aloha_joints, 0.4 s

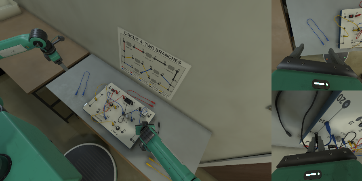R joints 99 56 -126 124 -127 37 -136, 530 -193 63, 41 36 -84, -67 74 -1, 10. L joints 78 83 -63 122 -88 94 -156, 466 424 256, 17 -5 -98, -25 -97 0, 90. Torso joints 598. Base. Camera 262 -276 898, 45 28 -84, 61 -79 6
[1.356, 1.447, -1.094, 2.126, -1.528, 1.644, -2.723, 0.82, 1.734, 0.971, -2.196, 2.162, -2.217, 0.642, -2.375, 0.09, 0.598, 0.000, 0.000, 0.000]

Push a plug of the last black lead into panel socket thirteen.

[1.356, 1.443, -1.095, 2.123, -1.529, 1.646, -2.723, 0.82, 1.703, 0.957, -2.194, 2.141, -2.241, 0.632, -2.363, 0.00, 0.598, 0.000, 0.000, 0.000]
